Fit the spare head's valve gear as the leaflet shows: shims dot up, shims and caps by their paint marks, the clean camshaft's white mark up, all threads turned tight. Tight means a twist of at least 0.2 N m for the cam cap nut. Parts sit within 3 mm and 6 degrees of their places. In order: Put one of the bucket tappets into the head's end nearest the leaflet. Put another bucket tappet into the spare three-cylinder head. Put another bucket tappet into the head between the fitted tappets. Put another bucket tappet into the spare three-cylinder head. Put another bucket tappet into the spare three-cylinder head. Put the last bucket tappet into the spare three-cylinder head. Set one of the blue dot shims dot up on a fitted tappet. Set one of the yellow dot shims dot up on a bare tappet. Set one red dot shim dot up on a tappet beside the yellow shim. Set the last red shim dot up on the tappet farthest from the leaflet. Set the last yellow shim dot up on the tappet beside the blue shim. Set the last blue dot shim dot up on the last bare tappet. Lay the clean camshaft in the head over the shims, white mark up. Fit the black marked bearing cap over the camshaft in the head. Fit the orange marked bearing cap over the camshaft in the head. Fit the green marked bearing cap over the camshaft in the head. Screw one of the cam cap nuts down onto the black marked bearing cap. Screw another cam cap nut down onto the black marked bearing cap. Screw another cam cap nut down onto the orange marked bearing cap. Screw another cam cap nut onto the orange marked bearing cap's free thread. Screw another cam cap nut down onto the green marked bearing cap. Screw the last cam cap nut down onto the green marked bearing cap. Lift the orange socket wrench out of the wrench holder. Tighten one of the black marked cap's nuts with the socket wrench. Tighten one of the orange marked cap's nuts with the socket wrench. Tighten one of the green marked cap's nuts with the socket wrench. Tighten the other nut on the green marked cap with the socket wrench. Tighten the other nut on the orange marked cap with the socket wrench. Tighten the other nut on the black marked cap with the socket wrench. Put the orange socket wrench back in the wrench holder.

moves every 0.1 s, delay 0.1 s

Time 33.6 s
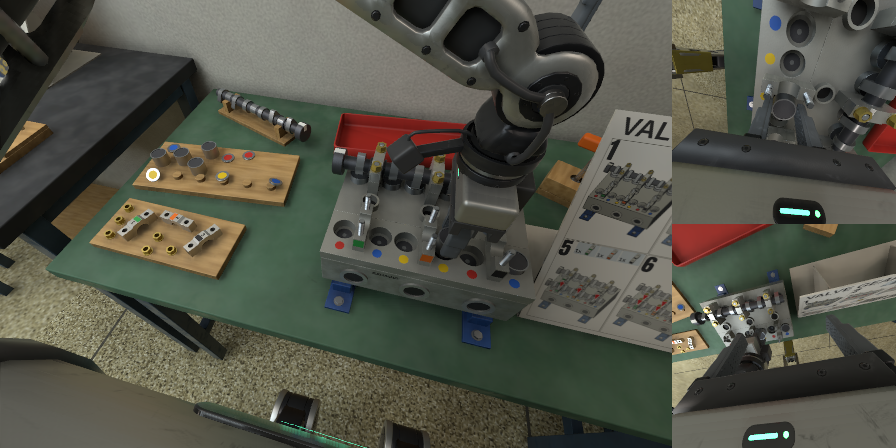C554 R568532326500600500597500475110e601491263 L535584306500600500526500597031e469499313 E514553

hold
L500502500
L500504499
L500506499
L500506500
L500506499
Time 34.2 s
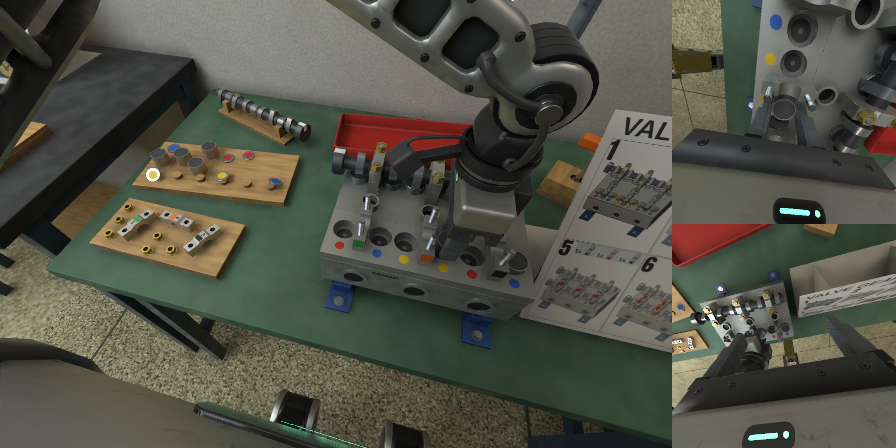C554 R568532326500600500597500475110e601491263 L535586306500600500526500597031e470499313 E514553

L500506499
L500506500
L500505500
L500503500
hold
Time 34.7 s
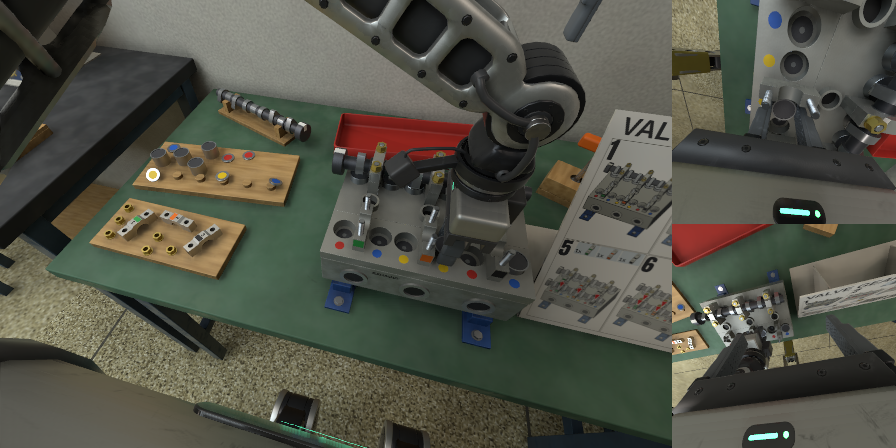C554 R568532326500600500597500475110e601491263 L535589306500600500526500597031e471501314 E514553

hold
hold
L500500499500499500511
hold
L500500500500500500500
hold
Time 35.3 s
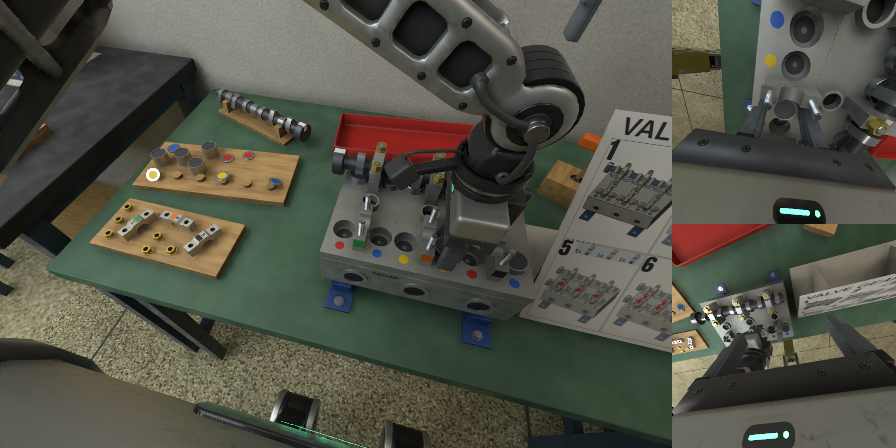C554 R568532326500600500597500475110e601491263 L535589306500600500525500597042e471501314 E514553

L500492501
L500479500
L498466502
L494459504
L488460509e480480496
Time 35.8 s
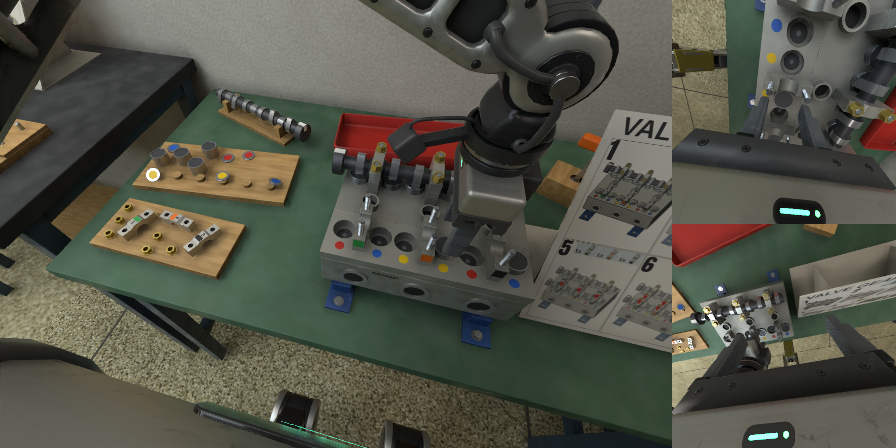C554 R568532326500600500597500475110e600491263 L534579307500600500525500597042e468497313 E514553

L481467514
L474476519
L467485525
L462494529
L458502531
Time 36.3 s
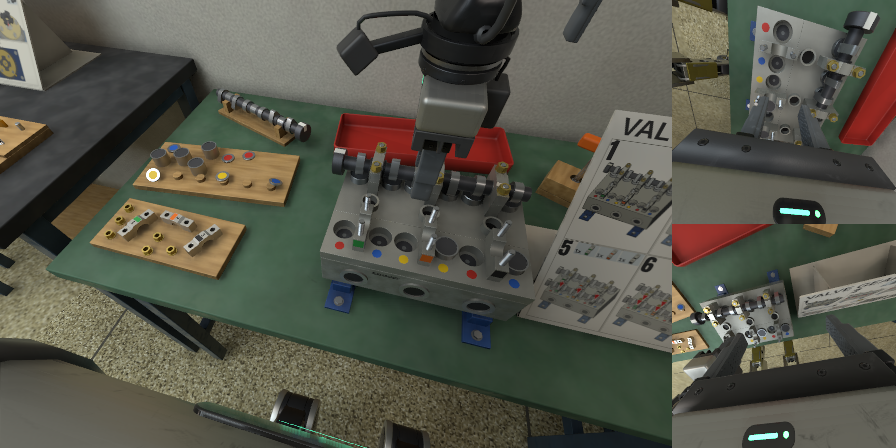C554 R568533326500600500597500475110e601491263 L521565317501600500525500597042e453490313 E514553

L457507532e462506503
L457512533
L458515533500500501504
L457517532
L457518531
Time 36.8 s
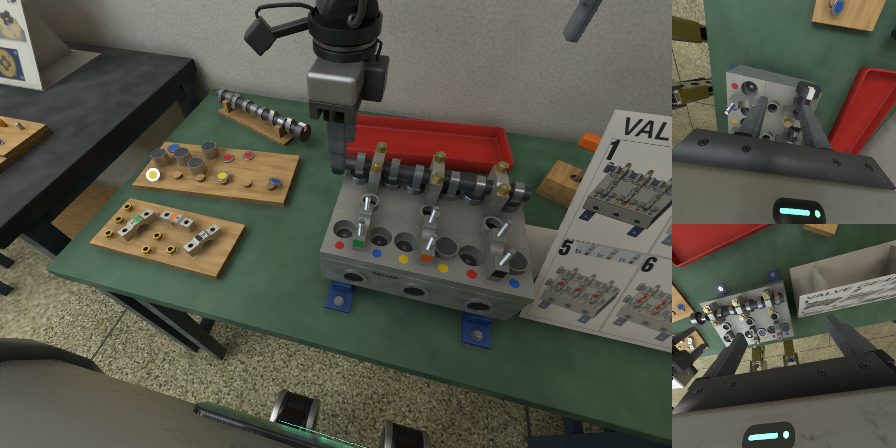C554 R568532326500600500597500475110e601491263 L498570334500600500525500597046e432495315 E514553

L458519530e472513498
L458518531e474513497
L457518530e476514497
L456519529e475520497
L456519528e475525497
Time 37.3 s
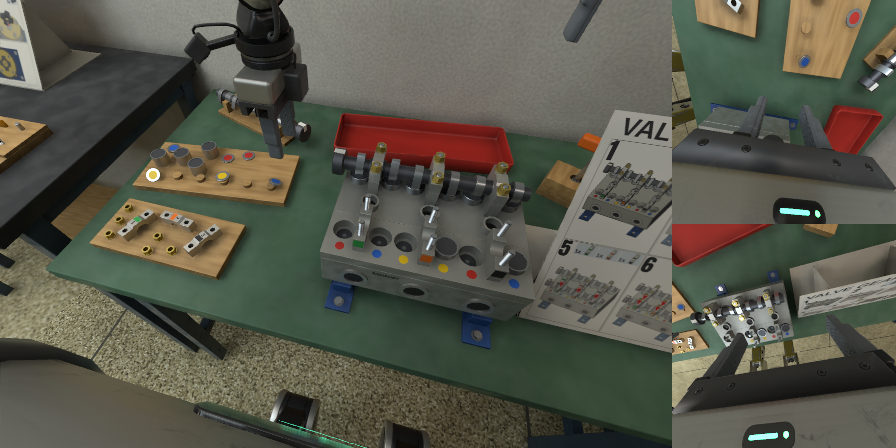C554 R567533326500600500597500475110e601491263 L474581350500600500525500597046e417503314 E514553

L455518527e478520495
L454518525
L454518523
L452519520
L451518516e481518491
